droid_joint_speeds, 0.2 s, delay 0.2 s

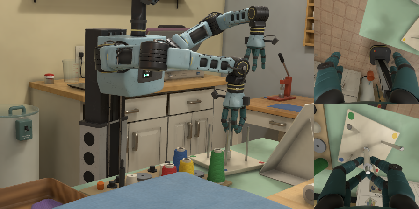R joints 98 28 -102 86 99 -81 -28, 516 -100 133, 0 3 -100, 10 99 3, 10, tips 18 -12 131, 19 14 131, -19 5 128, -19 -7 128. L joints 142 57 -124 99 117 -98 126, 448 300 315, 0 0 -100, 0 -100 0, 112, tips 19 66 131, 19 -66 131, -19 -66 131, -19 66 131. Torso joints 710. Base. Camera 1075 -1655 524, -48 86 -19, 87 49 3

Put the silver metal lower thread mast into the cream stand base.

[0.09, 0.11, -0.10, 0.26, -0.04, 0.05, 2.24, 1.00, 0.000, 0.000, 0.000, 0.000, 0.000, 0.000, 0.000, 0.000, 0.000, 0.000, 0.000, 0.000, 0.00, 0.01, 0.00, 0.01, 0.00, 0.01, 0.00, 0.00, 0.000, 0.000, 0.000, 0.000, 0.000, 0.000, 0.000, 0.000, 0.000, 0.000, 0.000, 0.000, 0.003, 0.000, 0.000, 0.00]
